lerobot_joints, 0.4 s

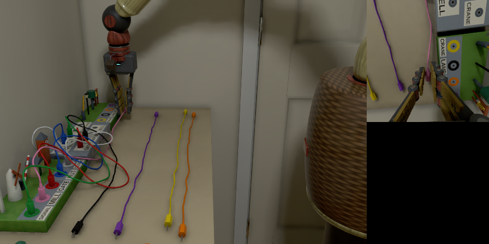R joints 10 45 31 56 -5 47 79, 749 -149 52, 1 -7 -100, 100 6 0, 13. Torso joints 251. Base. Camera 342 902 433, 19 -91 -36, -98 -20 -1
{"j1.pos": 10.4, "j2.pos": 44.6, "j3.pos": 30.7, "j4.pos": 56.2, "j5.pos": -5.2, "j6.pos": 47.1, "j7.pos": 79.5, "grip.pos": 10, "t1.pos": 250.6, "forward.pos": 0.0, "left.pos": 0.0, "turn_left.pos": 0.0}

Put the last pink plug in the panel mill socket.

{"j1.pos": 14.7, "j2.pos": 39.5, "j3.pos": 30.1, "j4.pos": 59.3, "j5.pos": 19.1, "j6.pos": 52.7, "j7.pos": 75.9, "grip.pos": 0, "t1.pos": 250.6, "forward.pos": 0.2, "left.pos": 0.0, "turn_left.pos": 0.0}
